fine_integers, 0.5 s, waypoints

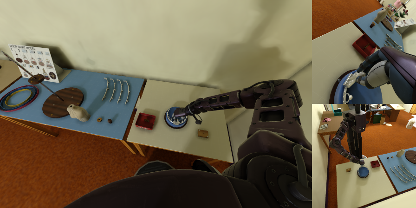R 397 -205 115, 0 0 -100, 32 95 0, 7, tips 12 28 104, 20 45 105, 5 49 105, -9 36 47, -18 36 43. Base. Head -10 56. Camera 120 -16 754, 55 -9 -83, -17 -99 0
39747,-20544,11542,5060,30995,-21,665,1168,2782,10440,1991,4538,10530,482,4875,10470,-870,3616,4689,-1844,3551,4285,0,0,0,-1729,9764

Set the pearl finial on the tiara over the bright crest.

39910,-20488,11516,20137,24066,79,0,1248,4186,10043,1886,4040,10306,452,4354,10205,-895,3550,4727,-1812,3556,4302,5,1,-3,-1726,9746
